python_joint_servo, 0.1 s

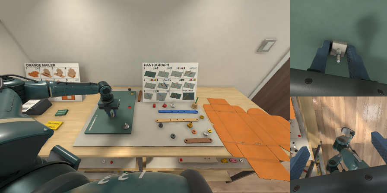R joints 86 109 -74 131 -81 98 -100, 247 -431 215, 0 0 -100, -84 -55 0, 110. L joints 88 74 -110 103 84 -69 54, 409 398 42, 0 0 -100, 40 -92 0, 32. Torso joints 412. Base. Camera 108 34 532, 72 31 -63, 40 -92 0
right.servo_j([1.501, 1.909, -1.300, 2.293, -1.415, 1.707, -1.753])
right.gripper.move(0.110)
left.servo_j([1.541, 1.284, -1.915, 1.791, 1.475, -1.207, 0.938])
left.gripper.move(0.032)
torso.move(0.412)
base.move(0.000, 0.000, 0.000)

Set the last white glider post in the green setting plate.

left.servo_j([1.580, 1.301, -1.882, 1.815, 1.495, -1.273, 0.937])
